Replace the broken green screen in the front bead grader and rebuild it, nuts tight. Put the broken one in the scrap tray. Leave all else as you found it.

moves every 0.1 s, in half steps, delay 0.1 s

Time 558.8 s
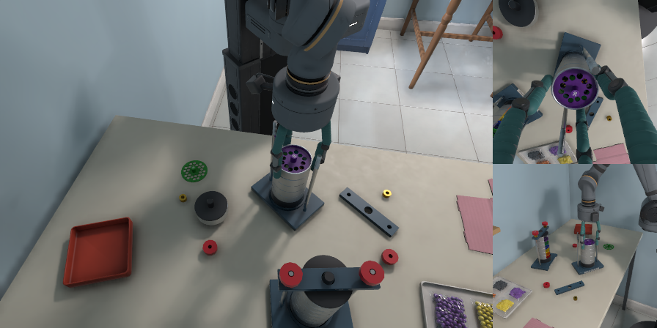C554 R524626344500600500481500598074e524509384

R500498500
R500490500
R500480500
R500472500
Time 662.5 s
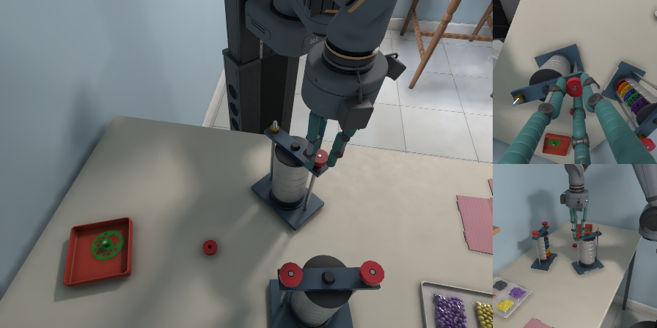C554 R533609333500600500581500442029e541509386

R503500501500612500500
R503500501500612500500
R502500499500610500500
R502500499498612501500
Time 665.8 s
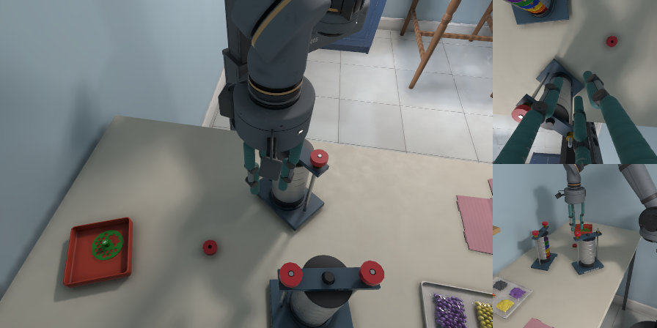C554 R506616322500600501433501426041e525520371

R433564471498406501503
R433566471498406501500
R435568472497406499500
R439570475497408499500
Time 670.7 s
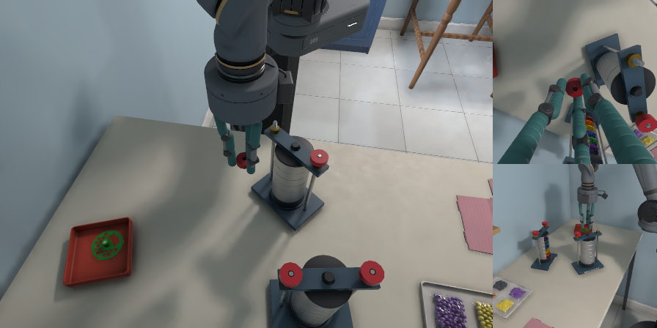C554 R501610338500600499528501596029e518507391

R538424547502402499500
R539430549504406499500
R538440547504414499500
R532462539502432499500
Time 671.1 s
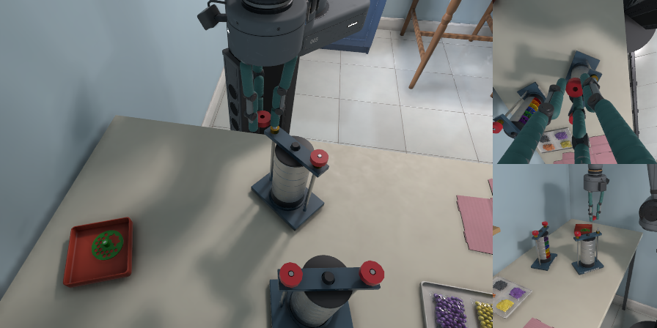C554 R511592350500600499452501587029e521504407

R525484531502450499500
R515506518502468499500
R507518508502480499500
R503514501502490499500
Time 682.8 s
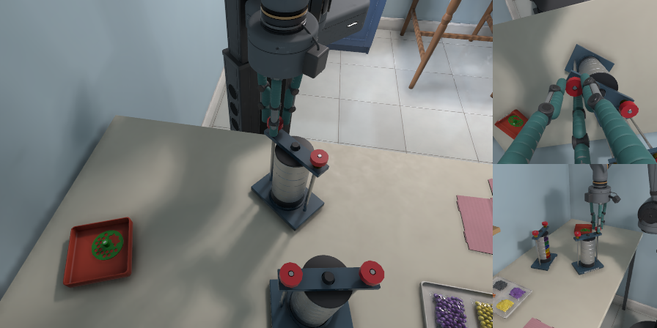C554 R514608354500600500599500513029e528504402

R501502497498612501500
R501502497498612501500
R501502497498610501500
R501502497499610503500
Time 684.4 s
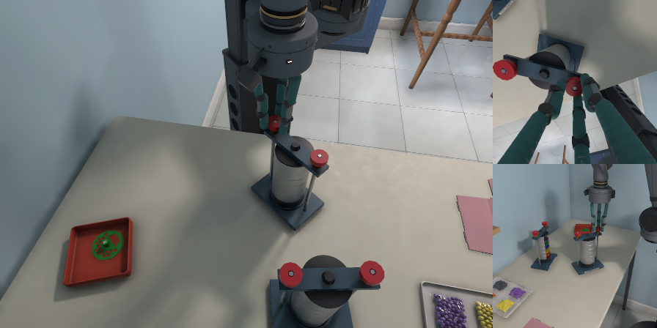C554 R514608354501600499401501517029e540506399

R500502496501594502500
R500502496501566502512
R499500496501530502500
hold
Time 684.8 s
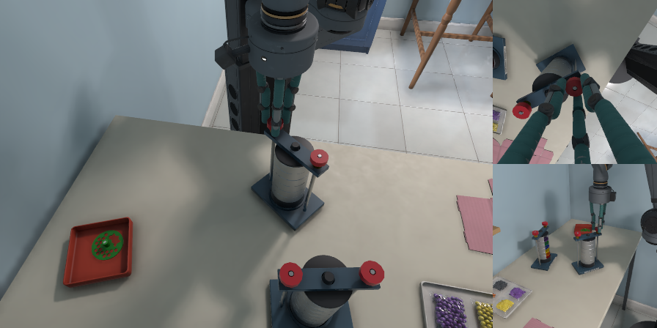C554 R514608354500600499421501561031e541506399

R500502500
hold
hold
hold
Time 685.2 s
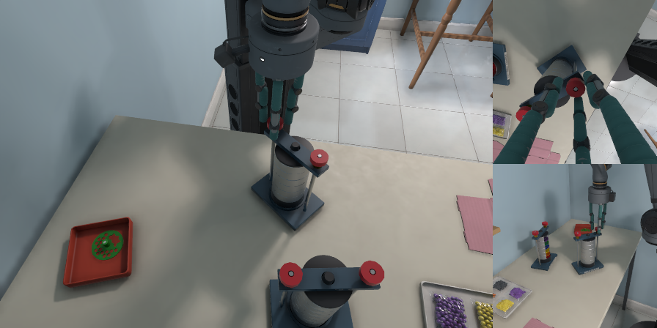C554 R514608354500600500421500562041e541506398

hold
R500500500502466499500
R500500500502428499500
R500500500500406500500
R500500500499396498500
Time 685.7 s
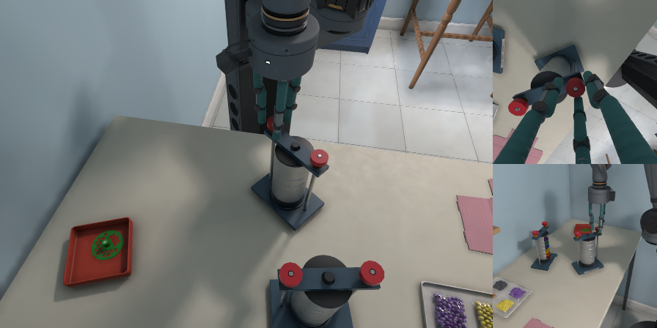C554 R514608354500600500405500531041e540506398

R502500499501390497500
R500500500502390499500
R500500500500390500500
R500500500499388498500
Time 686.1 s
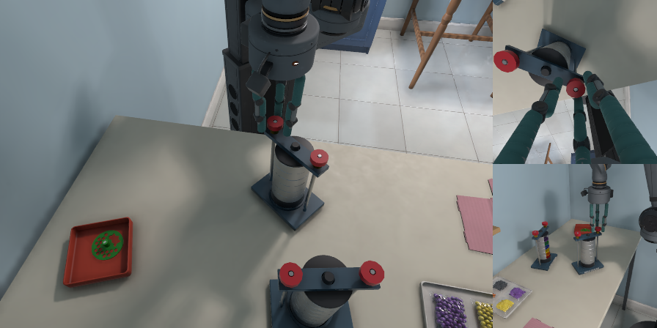C554 R514608354500600500418500443041e538505399

R500500500499390498500
R498500501500390500500
R500500500500390500500
R500500500502390499500
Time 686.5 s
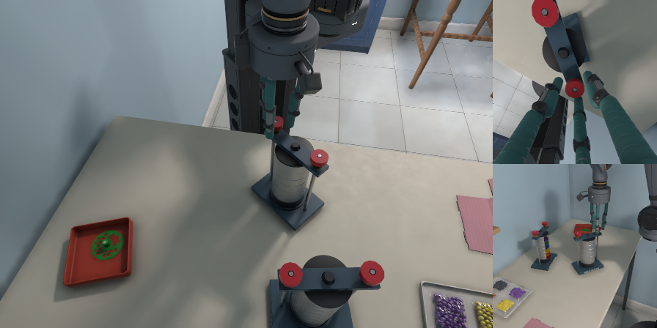C554 R514608354500600500477500403041e537505400

R500500500502390499500e479496506
R500500500501390497500
R498500501501388497500
R500500500499388498500
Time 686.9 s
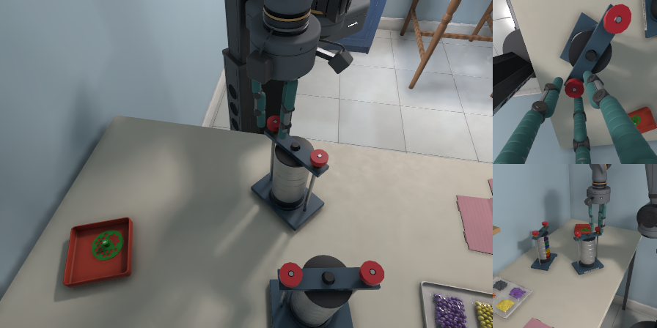C554 R514608354500600501565501424041e532504401

R502500499499390498500
R500500500502390499500
R498500501502390499500
R500500500499390498500
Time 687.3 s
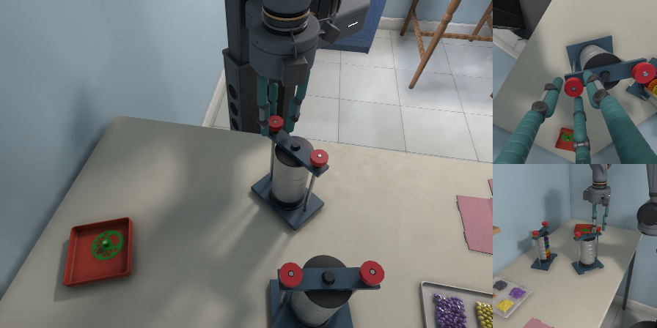C554 R514608354499600500599501487041e529504402

R500500500499390498500
R500500500502390499500
R500500500502390499500
R500500500502390499500
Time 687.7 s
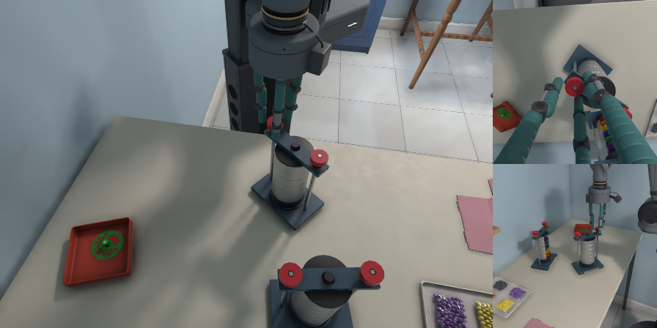C554 R514608354500600500576500565041e525504403

R500500500499390498500
R500500500499390498500
R500500500502390499500
R500500500502390499500
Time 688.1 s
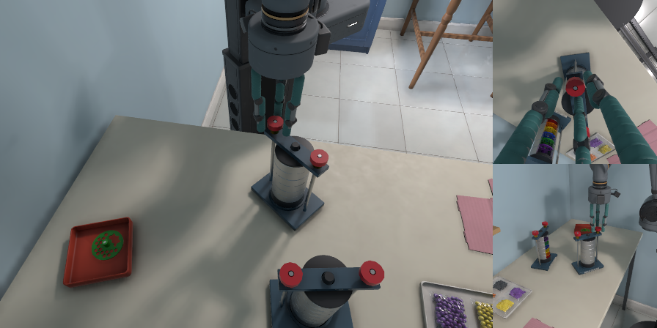C554 R514608354500600500503500600041e521504404

R500500500500390500500
R500500500499392498500
R500500500500400500500
R500500500500416500500
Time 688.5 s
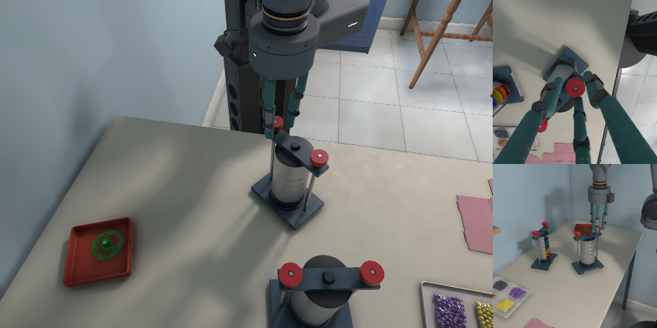C554 R514608354500600500424500564041e517504404

R500500500500450500500
R500500500
hold
hold
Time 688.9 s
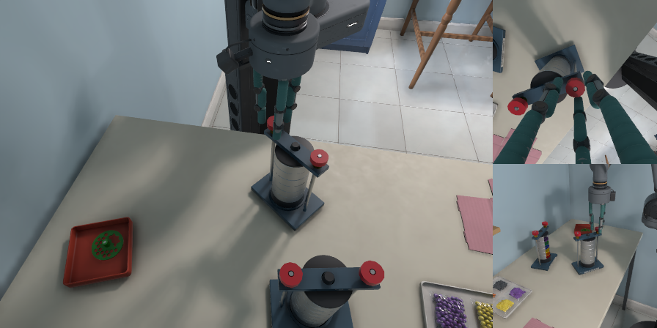C554 R514608354500600500411500546041e516504405

R500500500500500500479
hold
hold
hold
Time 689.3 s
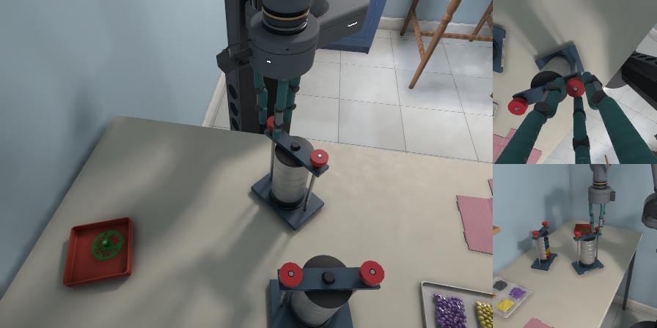C554 R514608354500600500411500546032e516504405

hold
hold
hold
hold
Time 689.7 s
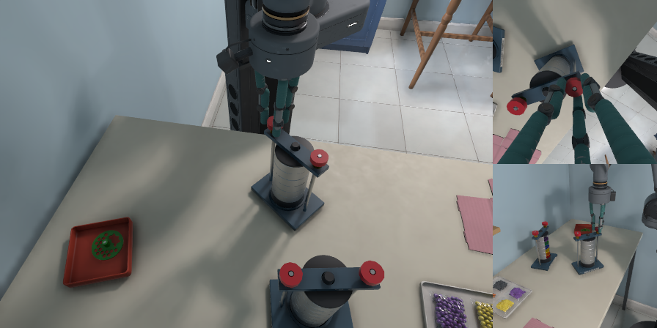C554 R514608354500600500411499546029e516504405

R500500496500520500500
R500500496500554500500
R500500496500582500500
R500500496500600500500
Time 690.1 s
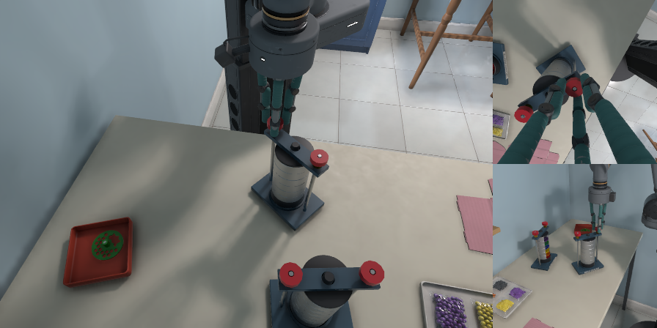C554 R514608354500600501432499574029e517504404

R499500496498608501500
R499500496498612501500
R499500496498612501500
R499500496498612501500
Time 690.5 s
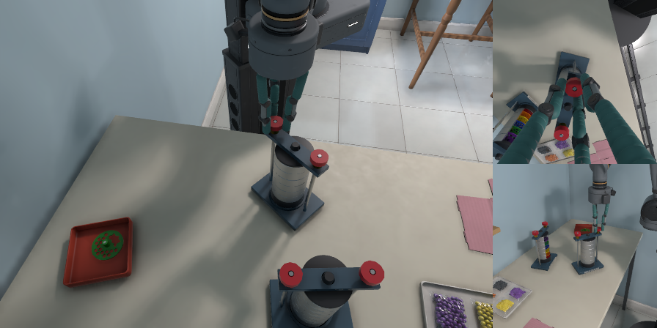C554 R514608354500600501518499598029e521504404

R499500498498612501500
R499500498499614503500
R499500498499612503500
R499500498499610503500
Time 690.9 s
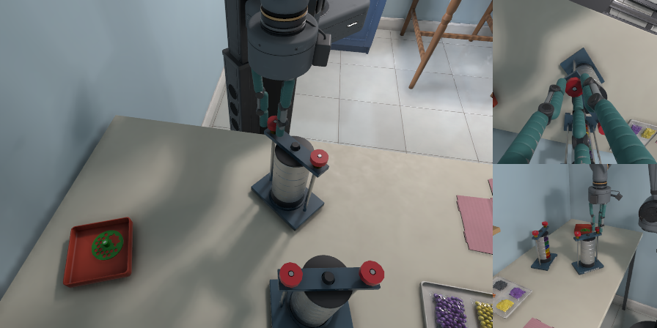C554 R514608354501600500579499561029e525504403

R499500498499610503500
R499500498499610503500
R499500498501610502500
R499500498501612502500
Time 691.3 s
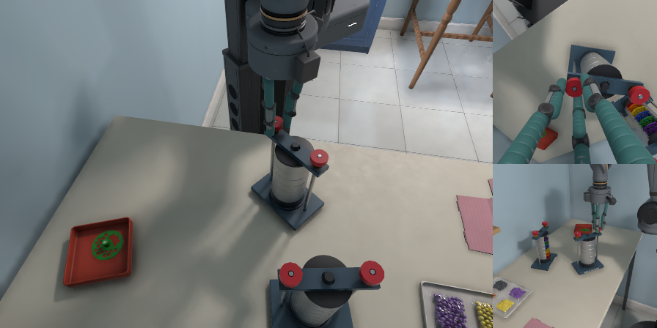C554 R514608354501600500598499482029e529504402

R499500498501612502500
R501500497501610502500
R502500499501610502500
R502500499501610502500
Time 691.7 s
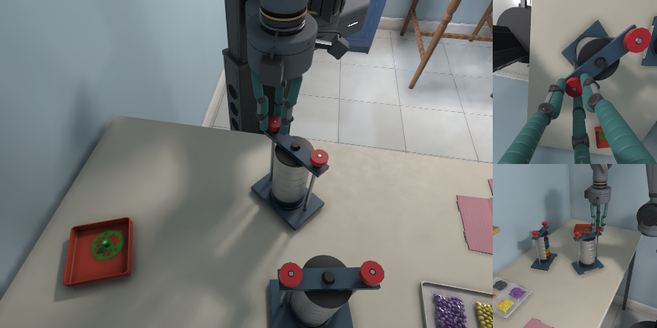C554 R514609354501600500552500415029e532504401

R501500497501610502500
R501500497501610502500
R501500497501610502500
R501500497501612502500
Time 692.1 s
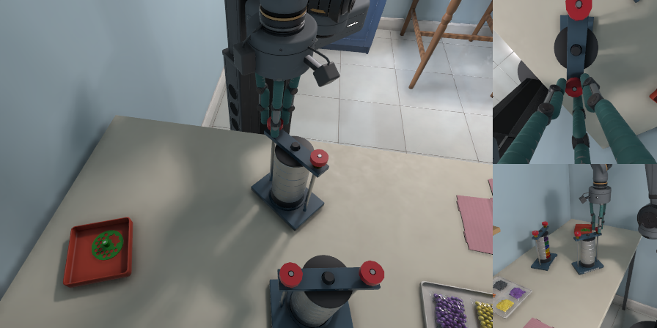C554 R514609354501600500473500404029e535505400

R501500497501612502500
R501500497501610502500
R501500497501610502500
R503500497501610502500
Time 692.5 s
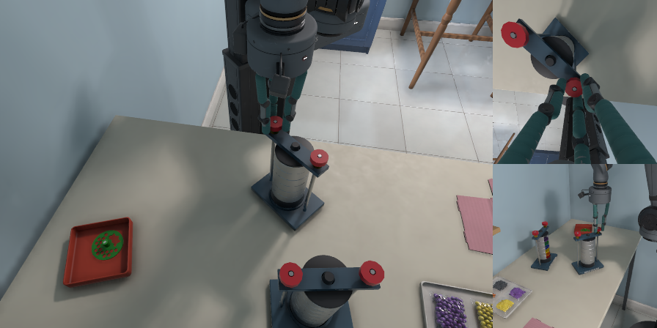C554 R514609354501600499410500456029e538505399

R503500497501610502500
R501500497503612501500
R501500497503606501500
R501500497501594502500
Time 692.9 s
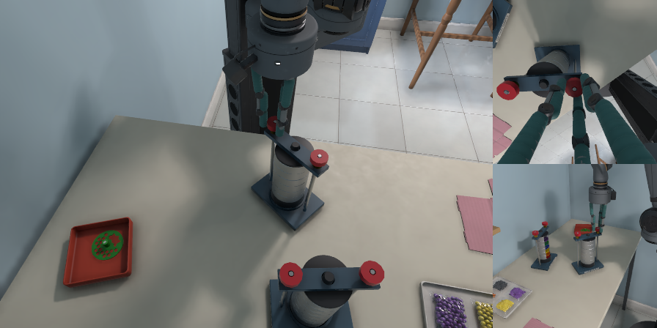C554 R514609354500600500407500536029e540506399

R501500497501566502512
R501500497500532500500
hold
R501500497
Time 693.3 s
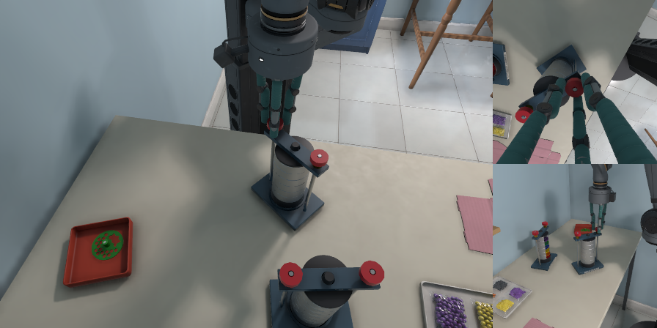C554 R514609354500600500422500563041e540506398

hold
hold
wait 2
R500500500501474502500
R500500500503444501500
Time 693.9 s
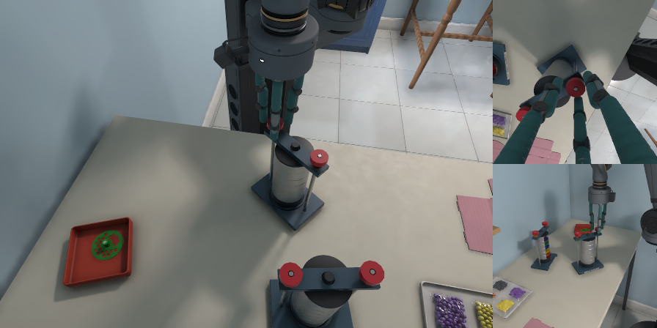C554 R514609354500600500420500560041e541506398

R500500500502420499500
R500500500499404498500
R500500500499396498500
R500500500500396500500
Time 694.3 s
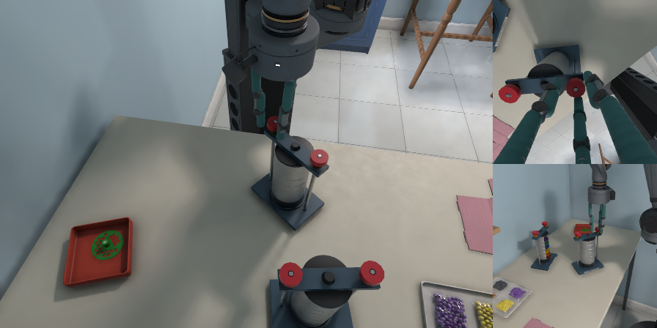C554 R514609354500600500400500501041e539506398

R500500500502396499500
R500500500502396499500
R500500500499396498500
R500500500499396498500
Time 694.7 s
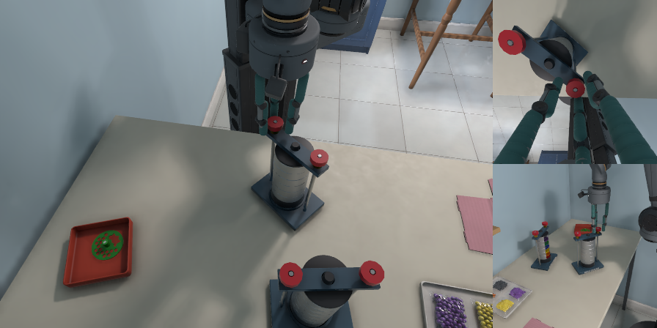C554 R514609354500600501429500430041e538505399

R498500501500396500500
R500500500502396499500
R500500500502396499500
R500500500499396498500
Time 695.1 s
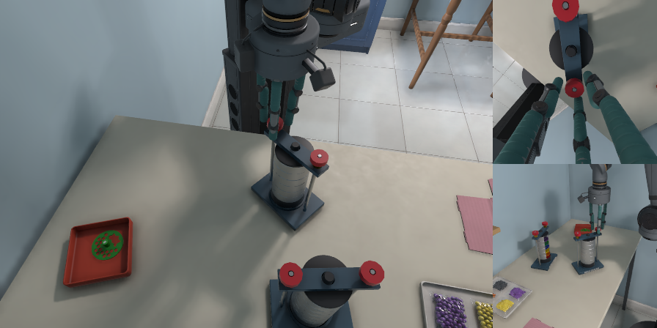C554 R514609354499600501509501400041e536505400

R500500500499396498500
R500500500502400499500
R500500500502414499500e480498504
R500500500500434500500
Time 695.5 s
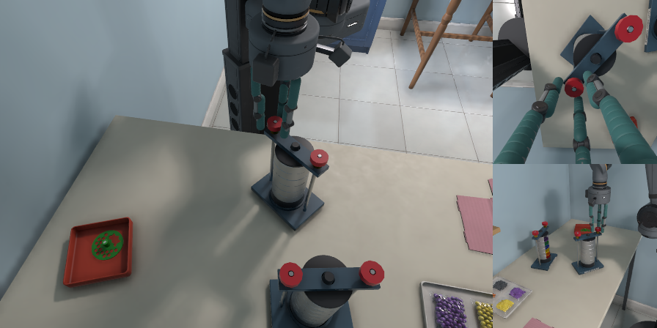C554 R514609354499600500568501427041e533504401

R498500501499462498500
hold
hold
hold
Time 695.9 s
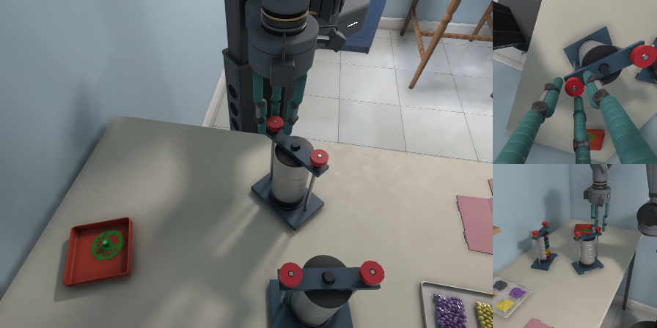C554 R514609354500600500584500445041e531504401

R500500500500500500479
hold
hold
hold
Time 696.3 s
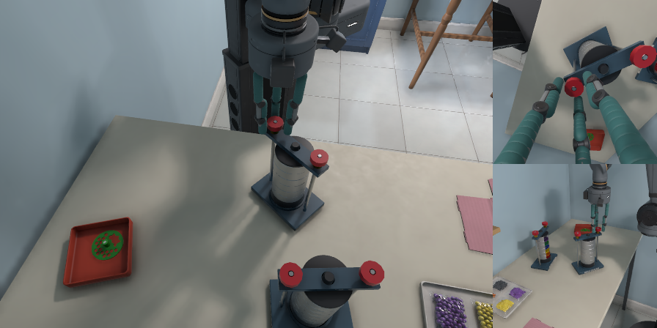C554 R514609354500600500584500445031e531504401

hold
hold
hold
hold
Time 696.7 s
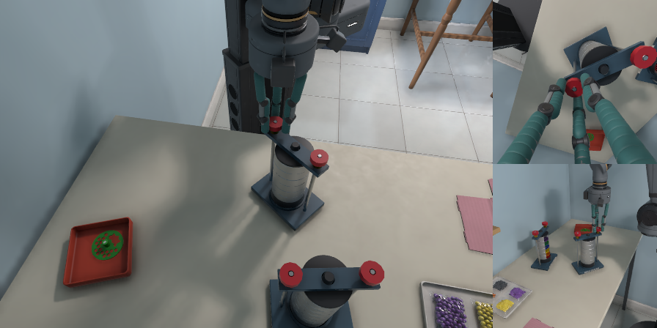C554 R514609354500600500584500445029e531504401

R499500498500506500500
R499500498500538500500
R499500498500572500500
R499500498500594500500
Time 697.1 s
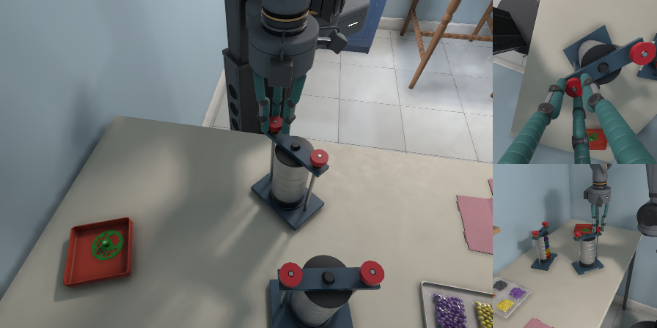C554 R514609354500600500572500430029e532504401

R499500498501606502500
R500500500499610503500
R500500500499610503500
R500500500499610503500
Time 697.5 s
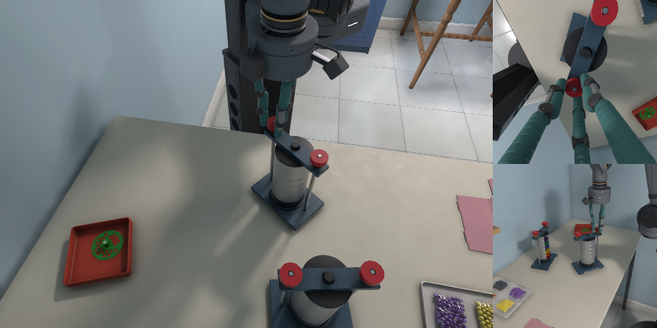C554 R514609354500600500491500400029e535505400

R502500499499610503500
R502500499499612503500
R502500499501610502500
R502500499501610502500
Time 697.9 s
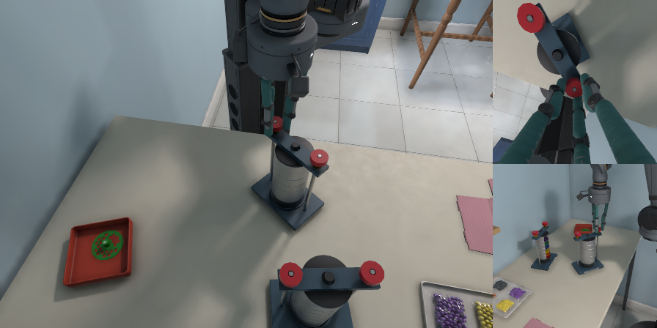C554 R514609354501600500420501440029e538505399

R502500499501610502500
R502500499501610502500
R503500497501610502500
R503500497501602502500
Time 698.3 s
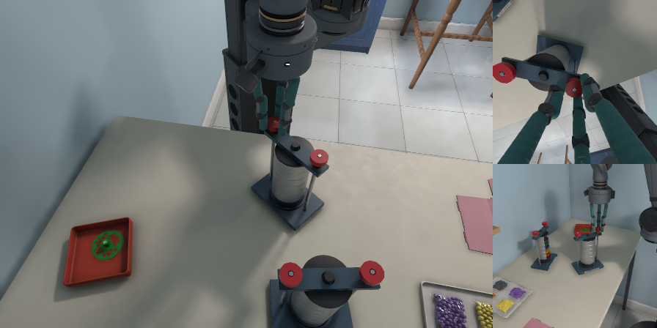C554 R514609354501600500402501519029e539506398

R503500497501586502512
R503500497501550502500
R501500497501516502500
hold
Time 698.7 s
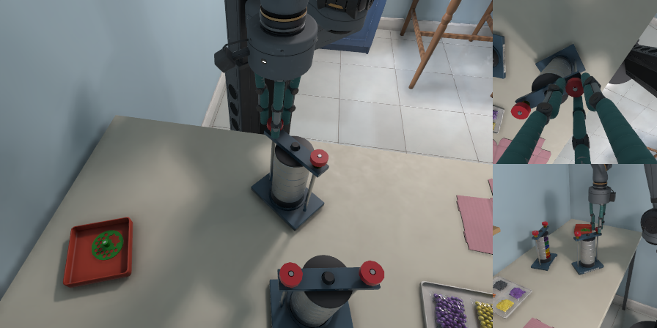C554 R514609354500600500417500556041e540506398

hold
hold
hold
R502500499500470500500
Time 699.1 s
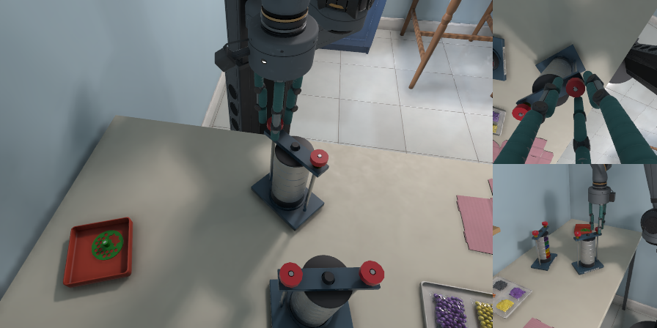C554 R514609354500600500417500556041e540506398

R500500500500436500500
R500500500500412500500
R500500500502398499500
R500500500502390499500
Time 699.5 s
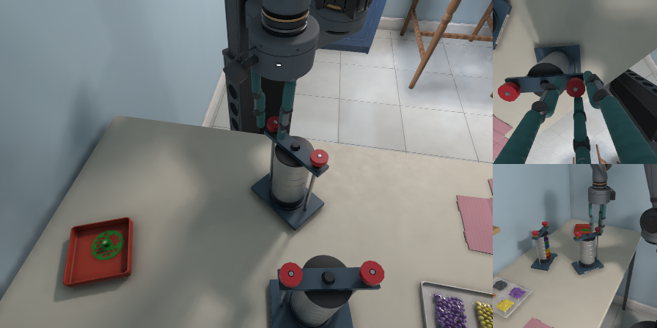C554 R514609354500600500400500498041e540506398

R500500500500388500500
R500500500499390498500
R500500500501390497500
R498500501502390499500
